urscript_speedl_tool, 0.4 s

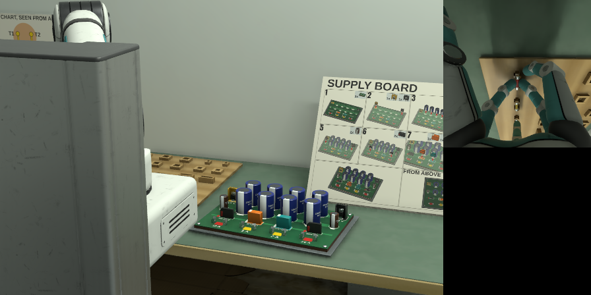R -346 576 1673, 0 100 0, 96 0 27, 153, tips 0 -126 121, 29 -10 146, 7 8 148, -69 95 129, -8 -4 147. Base. Camera 607, 0 30 96, 100 1 0

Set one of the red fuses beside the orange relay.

speedl(in_tool([-0.047, 0.029, -0.054, -0.01, 0.01, 0.01]), a=5)
rq_move(14)
set_thumb([0.000, 0.000, 0.000])
set_index([0.000, 0.000, 0.000])
set_middle([0.000, 0.000, 0.000])
set_ring([0.000, 0.000, 0.000])
set_little([0.000, 0.000, 0.000])
set_base([0.000, 0.000, 0.000])
